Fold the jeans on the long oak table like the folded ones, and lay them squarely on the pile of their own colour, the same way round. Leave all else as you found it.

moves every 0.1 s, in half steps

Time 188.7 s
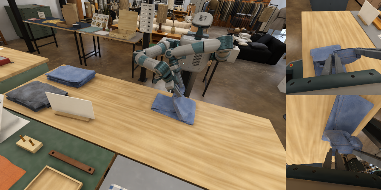C538 R576642440563577511517473595011e504605511 L587642467542579455451478416011e634559472

hold
hold
hold
hold
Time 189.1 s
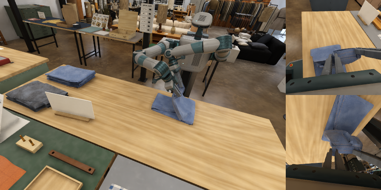C538 R576642440563577511517473595011e504605511 L587642467542579455450478416011e633559472

hold
hold
hold
R504498502 L504498502
R506498501 L506498501 B500498500
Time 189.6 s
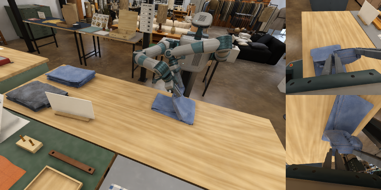C538 R576642440563577511517473595011e504605511 L587642467542579455450478416011e633559472

R508498499 L508498499 B500497500
R508498499 L508498499 B500496500
R510498499 L512498499 B500496500
R514496497 L516498498 B500495500
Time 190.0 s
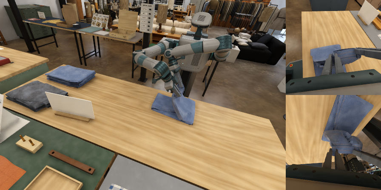C538 R575642440563577511517473595011e503605511 L586642467542578455450478416011e633558472

R518496496 L518496496 B499494500
R520496496 L518496496 B499493500
R520498496 L520496496 B500492500
R521498494 L523498494 B500492500
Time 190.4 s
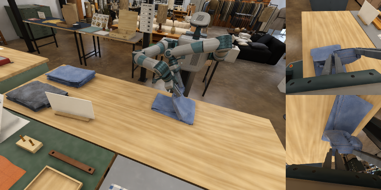C538 R576641441563577511516473595011e502605511 L586642468542579455450478416011e632558472

R523498492 L523498492 B500491500
R527498493 L527498493 B500490500
R531498493 L529498493 B499489500
R531498491 L529498493 B499489500
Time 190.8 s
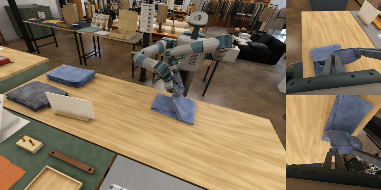C538 R575642441563577511516473595011e500605511 L586642468542579455450478416011e632557472

R531496491 L531496491 B499488500
R533496489 L533496489 B500487500
R535498489 L535498489 B500487500
R535498487 L535498489 B499486500
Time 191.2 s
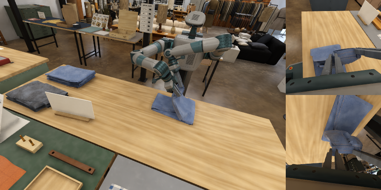C538 R575642441563577511516473595011e499605510 L586642468542579455450478416011e631557471

R537498488 L537498490 B499486500
R539496490 L539496490 B499485500
R539496488 L539496488 B499485499
R541498488 L542498486 B499484500
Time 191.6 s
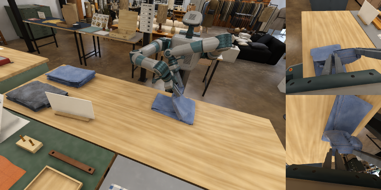C538 R575642441563577511517473595011e497605509 L586642468542579455450478416011e631556472

R542498486 L542498486 B500484500
R542498486 L542498486 B500484500
R542498486 L542498486 B499484500
R544498486 L544498486 B499483500
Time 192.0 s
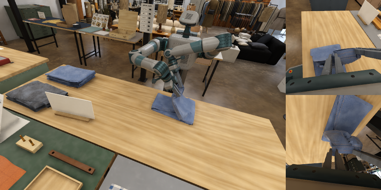C538 R575642441563577511516473595011e496604509 L586643467542579455450478416011e631555472

R545496488 L545496488 B499483500
R544496486 L543496488e541494490 B499483500
R544498486 L544498486 B499483500
R544498486 L544498486 B500482500
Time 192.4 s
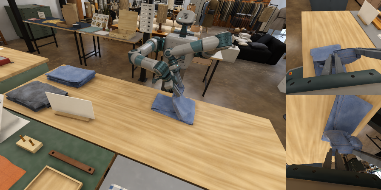C538 R575641441563577511516473595011e494604508 L586642468542579455450478416011e631554473

R544498486 L544498486 B500482500
R542498484 L544498486 B499483500
R544498486 L544498486 B499483500
R544496486 L544496486 B499483500
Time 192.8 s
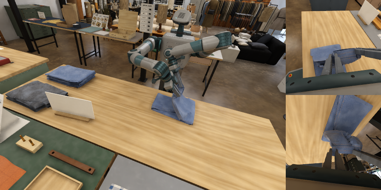C538 R575642441563577511516473595011e494603508 L586642468542579455450478416011e631554474

R544496486 L542496486 B499484500
R540498486 L540498486 B499484500
R541498488 L541498488 B500484500
R539498488 L539498488 B500484500
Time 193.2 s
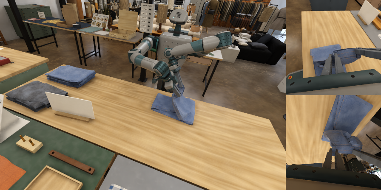C538 R575642441563577511516473595011e494603508 L586642468542579455450478416011e632554476

R537498488 L537496488 B499485500
R537498490 L537496490e538498500 B499485500
R537496490 L537496492 B499485500
R535496489 L535496489 B499486500
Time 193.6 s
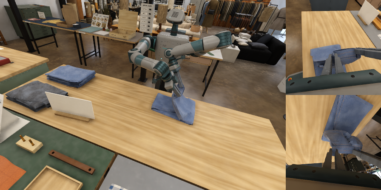C538 R576642441563577511516473595011e494602508 L586642468542579455450478416011e632554478

R533498489 L533498489 B500487500
R533498491 L533498489 B500487500
R531500491 L531498491 B499488500
R527498493 L529498493 B499489500
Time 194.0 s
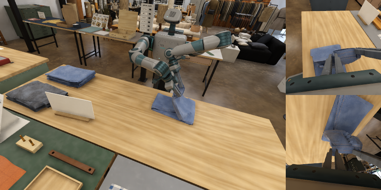C538 R576642440563577511516473595011e496602509 L587643467542579455450478416011e633554480

R525496494 L527496495 B500489500
R525496494 L525498494 B500490500
R521498492 L521498492 B500491500
R521498494 L521498494 B500491500
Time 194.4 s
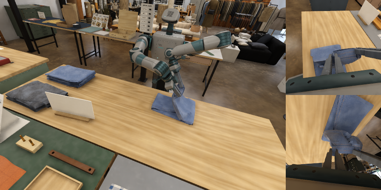C538 R576642440563577511517473595011e497601509 L587642467542579455450478416011e634555481

R520496496 L520496496 B499492500
R516496498 L516496498 B499493500
R516496500 L514496499 B500494500
R512498499 L512498497 B500495500
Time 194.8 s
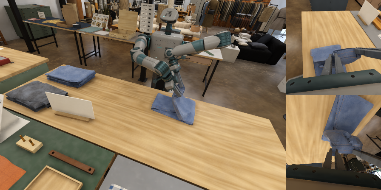C538 R576641440563577511517473595011e498600510 L587642468542579455450478416011e634555483

R508498497 L510498497 B500496500
R508498501 L508498499 B500496500
R506496503 L506496501
R502496502 B500498500
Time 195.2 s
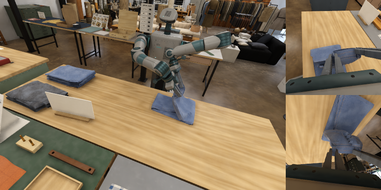C538 R576642440563577511516473595011e499600510 L587643467542579455450478416011e635555483

L502496502
R500498504
hold
hold
hold
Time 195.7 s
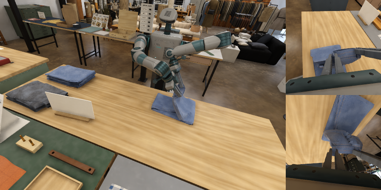C538 R577642440563577511517473595011e500600510 L587642467542579455450478416011e635555483

R493502507498500498500 L493502505498500498500
R487510509498500496500 L487510507498500496500
R479520512497500492500 L479520512497500492500
R473528513495500487500 L473526513495500487500
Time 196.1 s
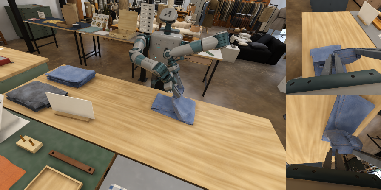C538 R575644441565576510516474595011e496602511 L586645468545577454450479416011e631556483

R466536517495500485500 L466534517493500485500
R464538519494500483500 L462538518491500485500
R464540519494500481500 L462540520492502483500
R462542518494500481500 L462542520494502483500
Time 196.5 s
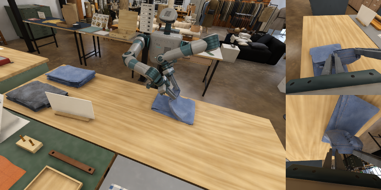C538 R569651443571570507514476596011e483611513 L580651470551570451448480417011e616560480

R462542518494500481500 L460542520494502483500e391522503
R460544518494500481500 L460542518494500483500e382512515
R460544518494500481500 L460542520494500483500e386518517
R460544518494500483500 L460542520494500483500e396534514
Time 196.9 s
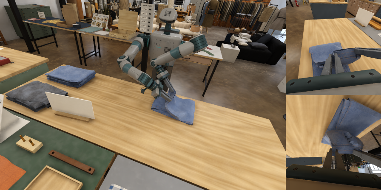C538 R562658446578562505511478597011e472622518 L573659473558563448446482418011e598563482

R462544518494500483500 L460542518494500483500
R462542516494500483500 L462542516494500483500
R464542517494500483500 L462542516494502483500
R462544518494500483500 L462542518493502485500
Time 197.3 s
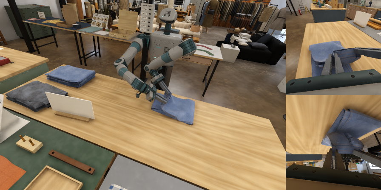C538 R556666448584554502509481598011e465632523 L567666476564555446444485418011e582571484

R462544518494500483500 L462544518491502485500
R462544518494500481500 L462544516491500485500
R462544516494500483500 L462544516494500483500
R464542517494500483500 L464542517494500483500
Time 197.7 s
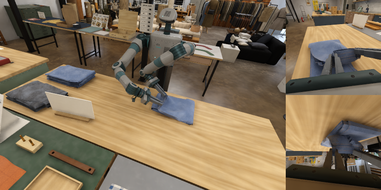C538 R550674451589546500508484598011e460642530 L560674478569546444443487419011e569581488

R466540515494500483500 L466540517493502485500
R468536515495500485500 L468536515495502487500
R475530514495500487500 L475530514495502489500
R481522510497500492500 L481522510497500492500
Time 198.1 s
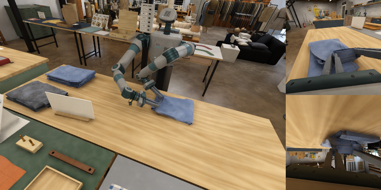C538 R544680453592538499507487599010e458650535 L555680480572539442442489420011e559591492

R489514507 L489514507
hold
hold
hold
hold
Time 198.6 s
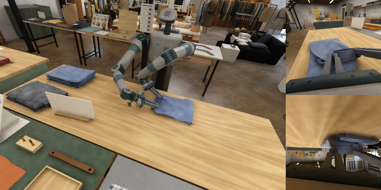C538 R543681453593537499506487599010e457652536 L554681481572537442441489420011e557594493

hold
hold
L500498500
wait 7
R500500504 L498500504
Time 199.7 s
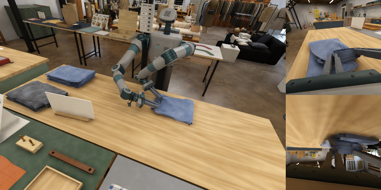C538 R543681453593537499506487599010e457652536 L554681480572537442441489420011e557594493

R496502504 L493502505500500500500
R489506507498500498500 L489506507500500498500
R485510509 L485510509498500498500
R481514510 L481514510
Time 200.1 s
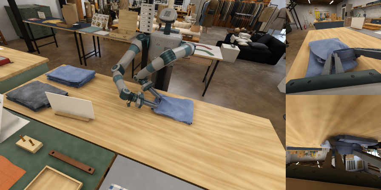C538 R541683454593536499506488599010e457653537 L552683481573536442442490420011e555596495

R479514510498500498500 L479514512498500498500
R477514510498500498500 L479514512
R479514508 L481514512500502498500
R483512506500502498500 L483510510500502498500
